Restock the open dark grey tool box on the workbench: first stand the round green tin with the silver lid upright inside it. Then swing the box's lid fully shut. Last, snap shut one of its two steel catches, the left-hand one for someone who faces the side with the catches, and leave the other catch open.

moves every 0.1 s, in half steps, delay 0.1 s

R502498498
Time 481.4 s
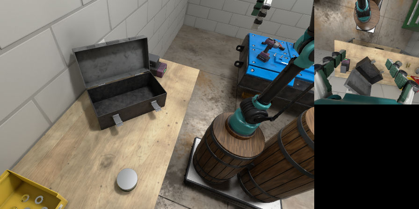C549 R598564415500600500465500406116

R491508489500498500500
R476522474500494500500
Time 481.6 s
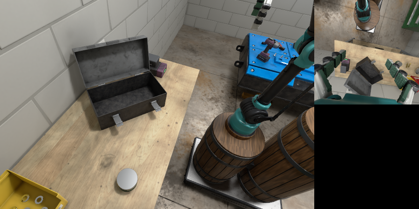C549 R598565415500600500465500406116

R457538459500490500500
R444550446500486500500
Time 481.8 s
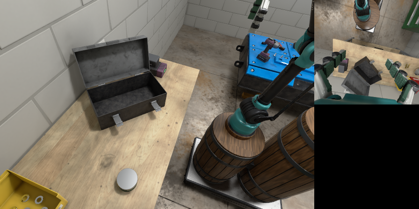C549 R595567413500600500467500406116

R438556439500486500500
R438556439498486502500
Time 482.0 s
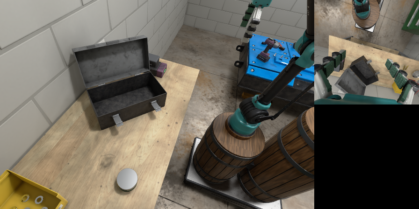C549 R587574405501600501474501404116

R436556439498484502500
R436558439498484500500
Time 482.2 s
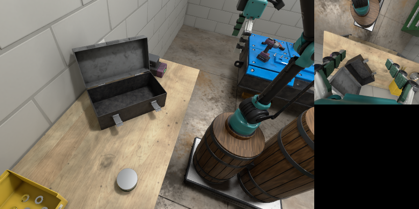C549 R580581398500600501479501402116

R436558439498486500500
R436556439498486502500
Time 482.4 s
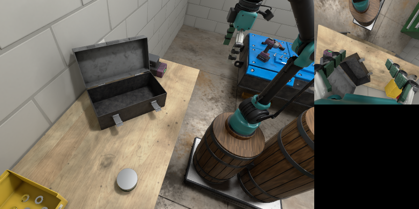C549 R573588392501600501485501401116

R436556439498484502500
R436556439500484502500
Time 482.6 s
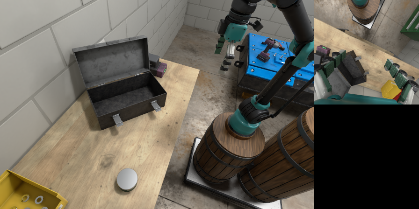C549 R566594385500600500491500400116

R436556439500486502500
R438556439498486500500
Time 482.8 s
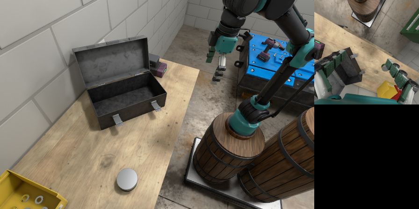C549 R558601378500600501497501400116

R438556439498486500500
R438556441498486502500
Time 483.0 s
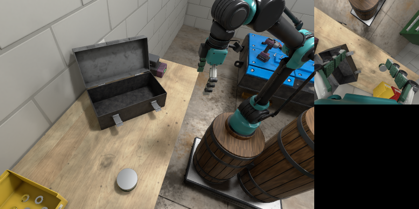C549 R551608371501600501502501400116

R438556441498484502500
R438556441500484500500
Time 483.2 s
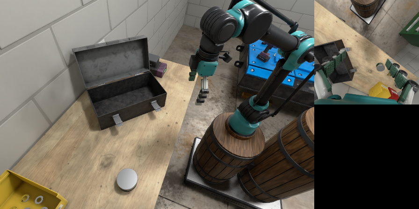C549 R544614364500600500508500400116

R438556439500486500500
R436556439498486502500
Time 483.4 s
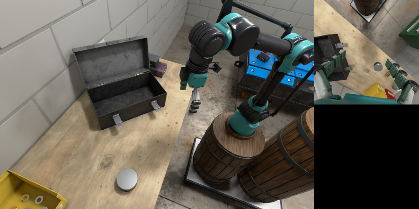C549 R537621357501600501514501401116

R436556439498486502500
R438556441500484500500
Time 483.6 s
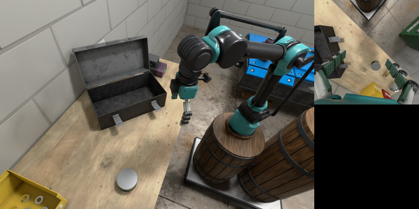C549 R530628351500600500519500402116

R438556441500484500500
R438556441498486502500
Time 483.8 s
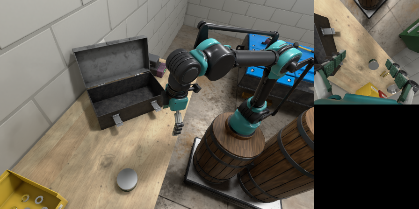C549 R522635344501600501525501403116

R438556441498486502500
R438556441500486502500
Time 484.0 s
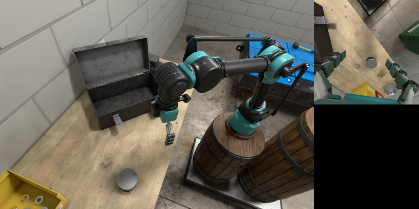C549 R515641337500600500531500405116

R438556441500486502500
R440556441498486500500
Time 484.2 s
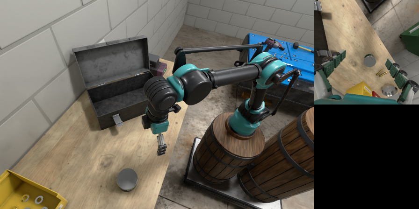C549 R508648330500600501536501407116

R442560444498486500500
R444564446500488502500
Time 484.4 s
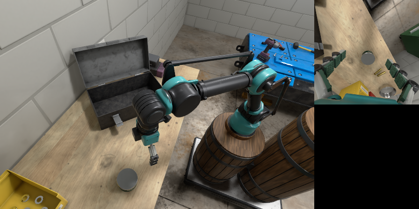C549 R501655323501600500541500409116

R446568450500490502500
R449570452498492502500
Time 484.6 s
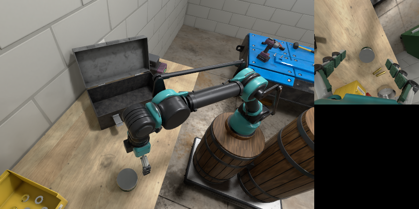C549 R496661319500600501544500410116

R459564461
R470552470500498500500
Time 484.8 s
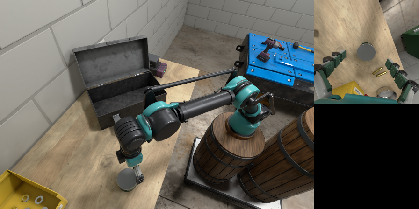C549 R489671312500600500547500412116

R479538480
R489524487
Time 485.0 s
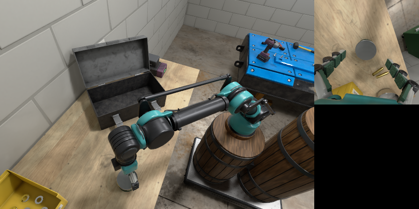C549 R486677309500600501548500412116

R496510496
R500500500
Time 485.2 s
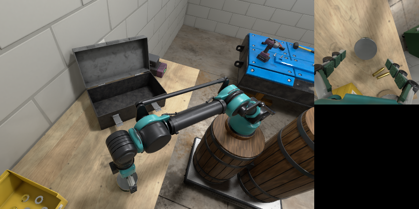C549 R484679308500600500548500412116

hold
hold
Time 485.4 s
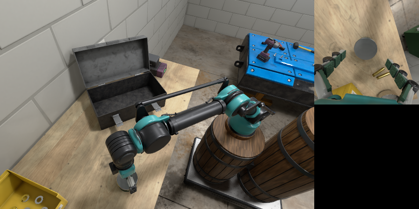C549 R484680308500600500548500412116

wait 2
R504494502
R506492502
hold
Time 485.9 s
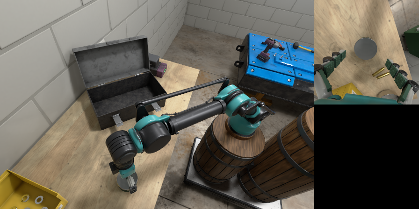C549 R484679308500600500548500412116

hold
hold
R502516504
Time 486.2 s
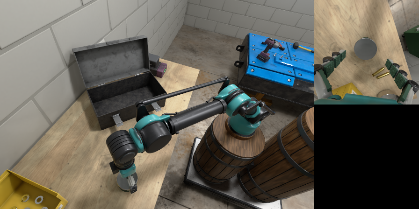C549 R485679308500600500548500412116

R502536506
R501550508
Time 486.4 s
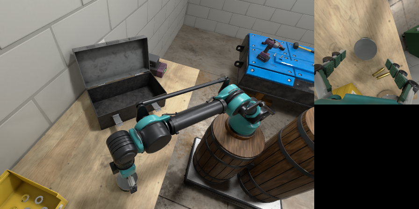C549 R485681308500600500548500412116

R504558506
R504556504
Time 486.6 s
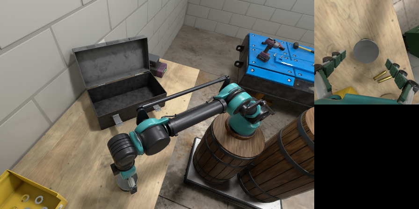C549 R485685309500600500548500412116

R502548502
R502534500
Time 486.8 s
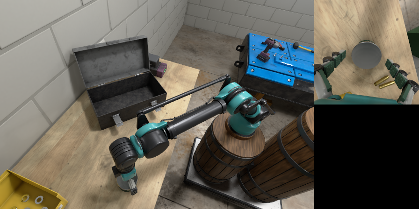C549 R485694309500600500548500412116

R502522500
R502510500
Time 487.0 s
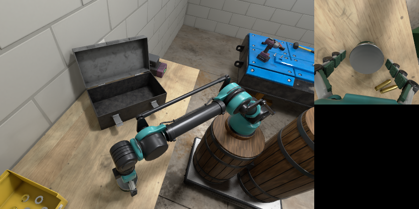C549 R485698309500600500548500412116

R502500502
hold
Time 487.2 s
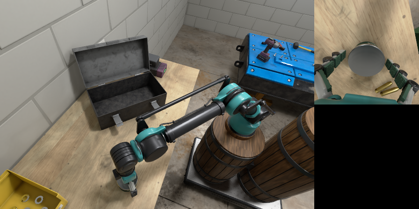C549 R485700309500600500548500412116

hold
R502496500500500500460
R502496500500500500460
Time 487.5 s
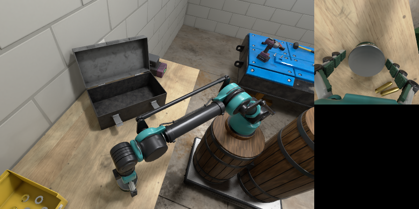C549 R485700309500600500548500412116

R502496500500500500460
hold
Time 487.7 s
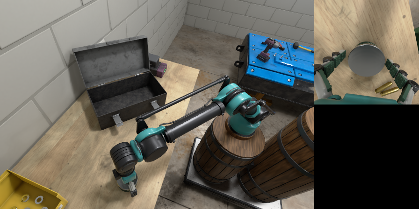C549 R485700309500600500548500412116

R502496502500500502460
R504496502500500502460
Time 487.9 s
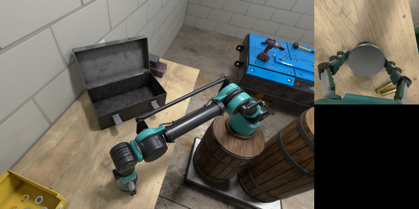C549 R484700309500600500548500412096

R504496500500500500460
R502496500500500500490
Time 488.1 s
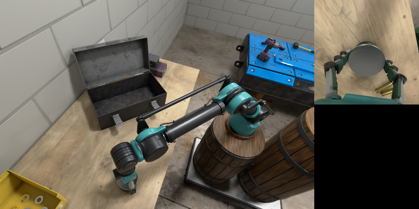C549 R485700309500600500548501412091

R502492502500500500490
R501472508500500500490
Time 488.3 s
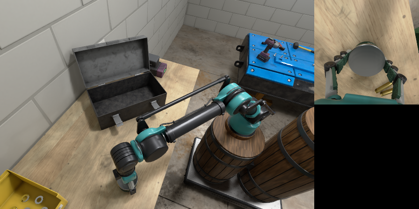C549 R485700309500600500548501412091

R501446516
R500420524
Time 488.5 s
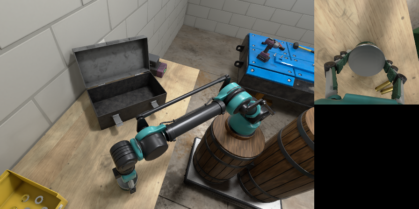C549 R484696310500600501548501412091

R500402528
R500396532
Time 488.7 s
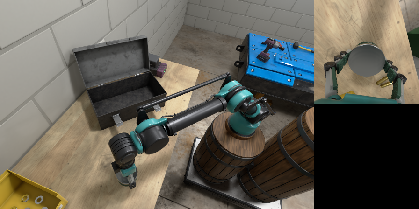C549 R484687313500600501548500412091

R499400540
R498410552
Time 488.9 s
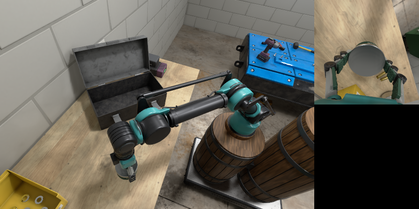C549 R484679315500600501548500412091

R497418562
R496430576
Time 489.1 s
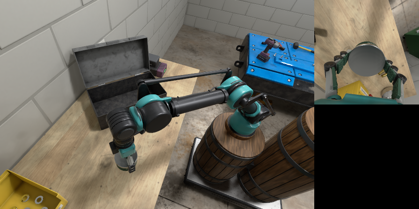C549 R483669321500600500548500412091

R495444588
R493460596
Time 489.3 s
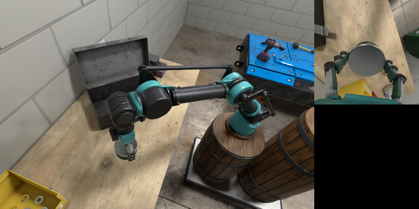C549 R483661329500600500548500412091

R493474600
R494486602500500500500
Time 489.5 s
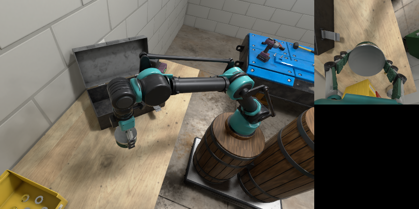C549 R482657340500600500548500412091

R494492604
R492494604
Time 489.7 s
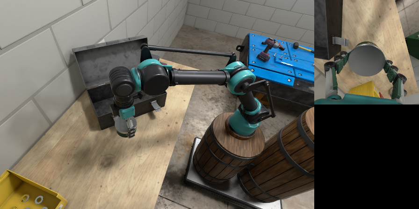C549 R481656354500600500548500412091

R492496604
R492496602
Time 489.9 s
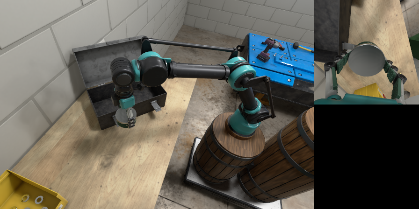C549 R479656365500600500548500412091

R492494604
R494494604
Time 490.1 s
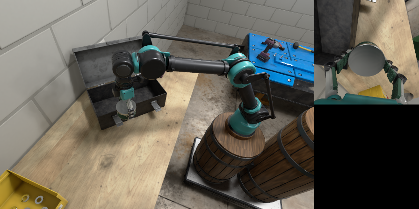C549 R478656374500600500548500412091

R494494604
R492494602
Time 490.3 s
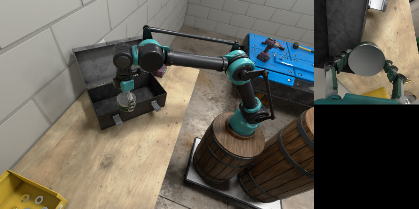C549 R477656388500600500548500412091

R492496602
R492502602
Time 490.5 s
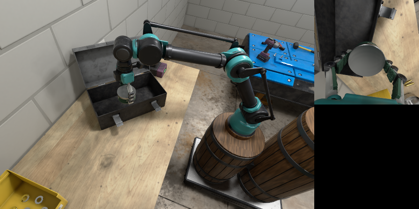C549 R476656397500600500548500412091

R495510598
R496522578
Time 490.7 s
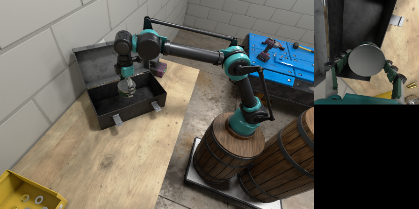C549 R475656408500600500548500412091

R498534554
R498532530
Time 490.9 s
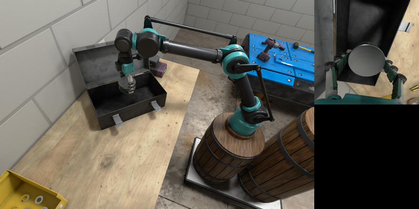C549 R474660419500600499548500412091

R501524512
R502510502
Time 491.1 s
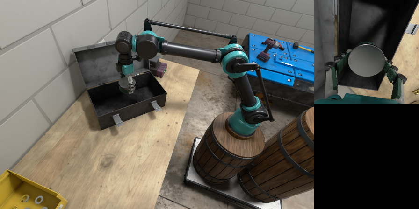C549 R474664421500600500548500412091

hold
hold
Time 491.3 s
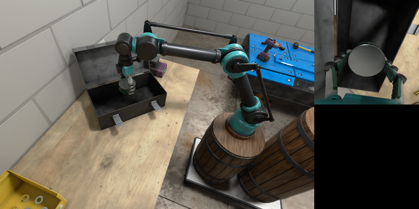C549 R474665422500600500548500412091

R504496500
R504500500
R502518500
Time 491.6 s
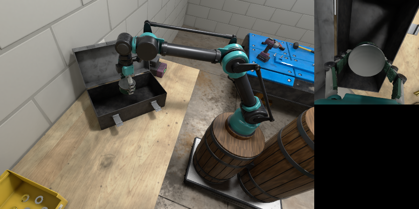C549 R474665421500600500548500412091

R502540500
R502564500
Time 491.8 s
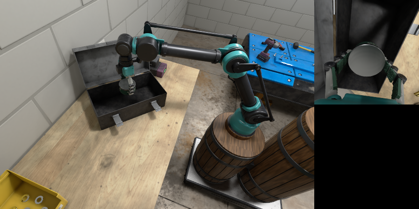C549 R474668422500600500548500412091

R504580498
R504584498
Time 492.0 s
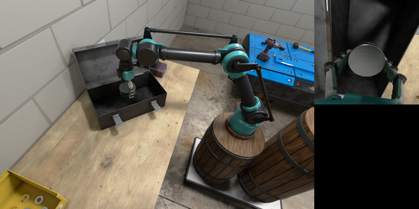C549 R474675421500600500548500412091

R502578500
R502562500
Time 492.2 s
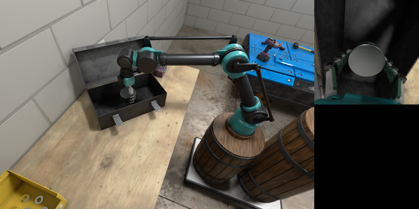C549 R474685421500600500548500412091

R502546500
R502530500
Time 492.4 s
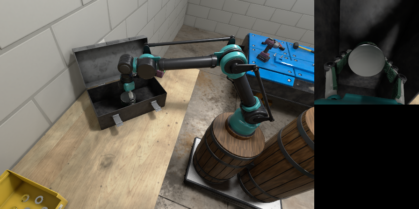C549 R474692421500600500548500412091

R502518500
R502506500
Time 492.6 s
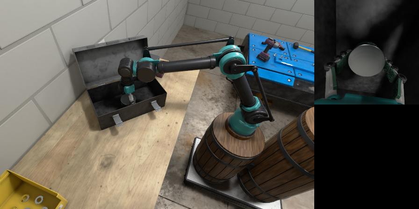C549 R474698421500600500548500412091

hold
hold
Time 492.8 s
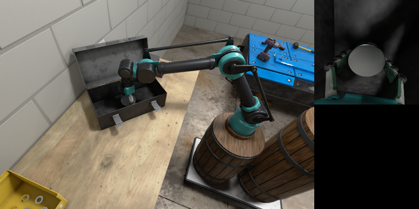C549 R474699421500600500548500412091

R502498500500500500515
hold
hold
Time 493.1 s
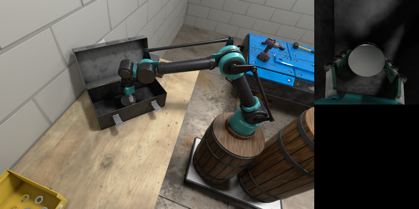C549 R474699421500600500548500412091

hold
hold
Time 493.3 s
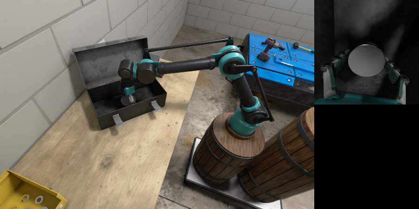C549 R474699421500600500548500412102

hold
R502480500
